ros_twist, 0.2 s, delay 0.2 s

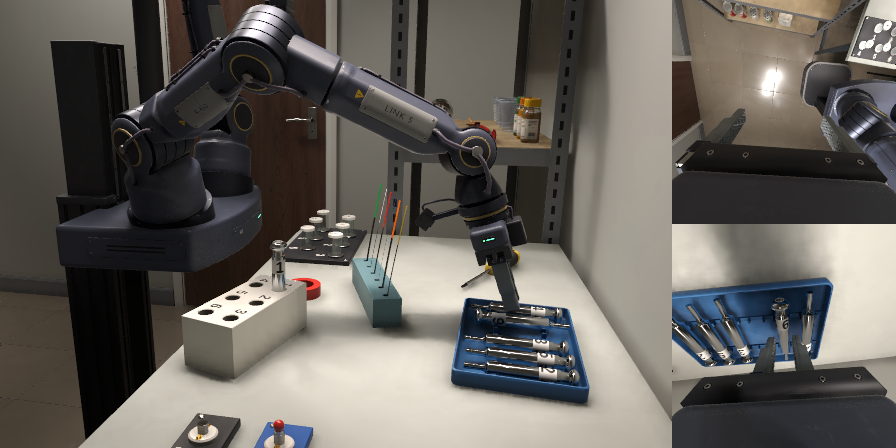R 665 -360 53, 33 -5 -94, 16 99 0, 23. L 150 469 457, 0 0 -100, 0 -100 0, 110. Base. Camera 508 -1163 362, -12 96 -25, 99 13 0

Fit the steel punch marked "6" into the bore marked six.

right_twist: {linear: {x: -0.001, y: 0.001, z: -0.047}, angular: {x: 0.00, y: 0.00, z: 0.00}}
right_gripper: {position: 0.023}
left_twist: {linear: {x: 0.000, y: 0.000, z: 0.000}, angular: {x: 0.00, y: 0.00, z: 0.00}}
left_gripper: {position: 0.110}
cmd_vel: {linear: {x: 0.000, y: 0.000}, angular: {z: 0.00}}
